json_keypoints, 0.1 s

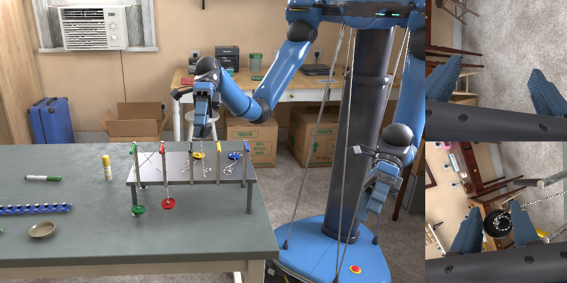R 751 -161 312, 72 47 -52, -43 -29 -86, 39. L 591 240 138, 77 0 -64, -61 -34 -72, 94. Camera 1375 388 636, -71 -58 -40, -63 78 0
{"right": {"points": [665.1, -217.4, 373.8, 763.7, -152.4, 337.3, 738.2, -169.4, 286.4]}, "left": {"points": [499.4, 240.0, 215.2, 556.6, 220.4, 96.9, 625.8, 258.9, 178.9]}}

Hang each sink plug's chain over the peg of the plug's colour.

{"right": {"points": [677.6, -231.1, 372.4, 775.5, -166.6, 334.5, 751.4, -182.6, 286.5]}, "left": {"points": [499.5, 239.8, 215.2, 556.7, 220.2, 96.9, 625.9, 258.7, 179.0]}}
